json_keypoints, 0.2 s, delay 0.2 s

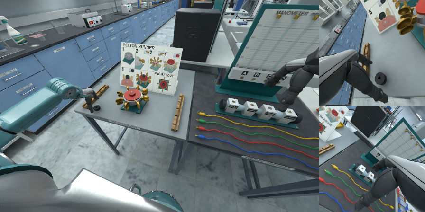R 497 -222 1147, 0 0 -100, 100 0 0, 96, tips 15 -12 123, 21 106 124, 4 106 125. L 430 539 902, -1 1 -100, -88 -48 0, 96, tips 15 9 124, 21 -101 126, 4 -104 125. Base. Camera 141 27 1366, 64 23 -74, 34 -94 0
{"right": {"points": [496.6, -222.1, 1267.5, 438.6, -222.0, 1147.5, 554.6, -222.1, 1147.5], "thumb": [15.1, -12.0, 123.1], "index": [21.2, 105.6, 124.3], "middle": [4.1, 106.3, 125.3]}, "left": {"points": [430.6, 537.9, 1022.4, 379.0, 510.8, 902.5, 480.7, 566.6, 902.3], "thumb": [14.8, 8.9, 123.8], "index": [20.9, -100.6, 125.8], "middle": [4.1, -103.9, 125.1]}, "base": [0.0, 0.0, 0.000]}

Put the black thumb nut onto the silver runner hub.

{"right": {"thumb": [15.0, -12.0, 123.1]}, "left": {"points": [430.6, 537.9, 1019.1, 384.1, 513.6, 899.2, 475.5, 563.8, 899.0], "thumb": [14.9, 2.2, 123.9], "index": [21.0, -99.4, 125.7], "middle": [4.1, -98.8, 125.1]}, "base": [0.0, 0.2, 0.000]}
